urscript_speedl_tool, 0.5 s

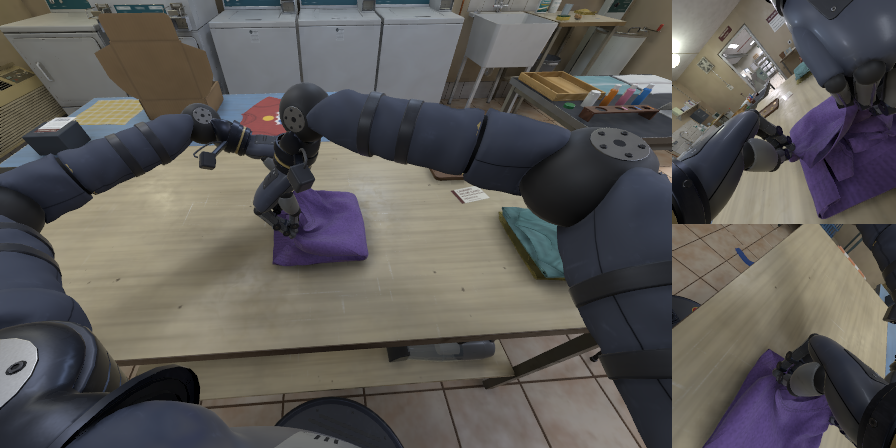R -84 367 318, 28 96 3, -96 28 -9, 0, tips 15 46 123, 24 50 125, 2 48 125, -10 43 56, -22 42 51. L -88 372 468, 37 93 4, -92 37 -9, 0, tips 15 -46 124, 25 -52 126, 6 -49 124, -10 -43 56, -22 -42 51. Base. Head 18 48. Camera 1310, 0 74 67, 100 0 0

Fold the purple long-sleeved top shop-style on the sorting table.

speedl(in_tool([0.002, 0.005, 0.007, 0.02, 0.00, 0.00]), a=5) # right
rq_move(255) # right
set_thumb([0.000, 0.000, 0.000]) # right
set_index([0.000, 0.000, 0.000]) # right
set_middle([0.000, 0.000, 0.000]) # right
set_ring([0.000, 0.000, 0.000]) # right
set_little([0.000, 0.000, 0.000]) # right
speedl(in_tool([-0.001, 0.005, 0.007, 0.03, 0.00, 0.00]), a=5) # left
rq_move(255) # left
set_thumb([0.000, 0.000, 0.000]) # left
set_index([0.000, 0.000, 0.000]) # left
set_middle([0.000, 0.000, 0.000]) # left
set_ring([0.000, 0.000, 0.000]) # left
set_little([0.000, 0.000, 0.000]) # left
set_base([0.000, 0.000, 0.000])
set_head([0.00, 0.00])
